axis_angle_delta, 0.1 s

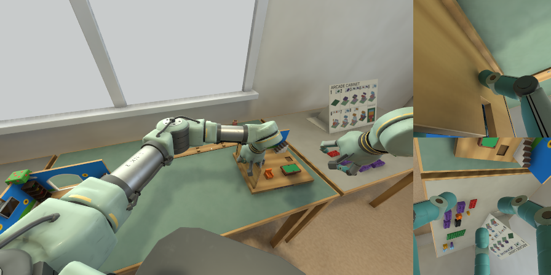R 580 -280 229, 59 -4 -81, 78 28 56, 49, tips 0 -41 146, 25 15 147, -24 14 147. L 591 -1 88, 35 15 -93, -51 86 -5, 29, tips 0 4 144, 25 -19 149, -26 -20 150. Base. Camera 106 25 590, 74 24 -63, 31 -95 0

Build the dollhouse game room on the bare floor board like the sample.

right position: 0.1 0.0 0.0; gripper: 4.9; thumb: 0.0 0.0 0.0; index: 0.0 0.0 0.0; middle: 0.0 0.0 0.0
left position: 0.1 0.0 -0.4; rotation: 0.49 -0.05 -0.87 0.1; gripper: 5.1; thumb: 0.0 0.6 0.1; index: 1.3 -0.8 0.0; middle: -1.4 -0.8 0.0
base: 0.0 0.0 0.0
